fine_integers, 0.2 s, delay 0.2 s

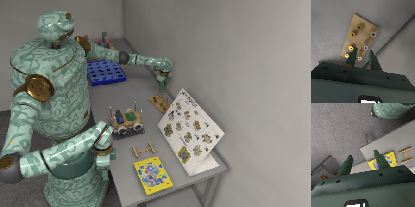R 377 -366 223, 1 0 -100, -26 97 0, 62. L 538 462 110, 0 -2 -100, 61 79 -1, 34. Base. Camera 605 -930 1008, -6 80 -59, 99 12 6
37726,-36570,22277,-4058,31060,10,6217,53804,46202,11012,10153,29672,-252,3381,0,0,0

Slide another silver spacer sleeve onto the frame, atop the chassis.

37716,-36586,22274,-4058,31064,18,6217,54356,46972,10444,9677,29830,31,3381,7,3,-1
